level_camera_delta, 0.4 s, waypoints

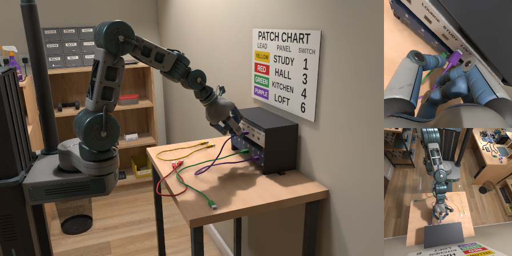R 149 395 1177, 58 79 19, 31 0 -95, 17, tips 0 -18 157, -15 0 130, 0 18 158, 23 0 97. Base. Camera 1372, -1 30 95, 100 4 0

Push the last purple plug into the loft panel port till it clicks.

R500500500500500500483t500511498i497500497m500487497r501500501 B500500500
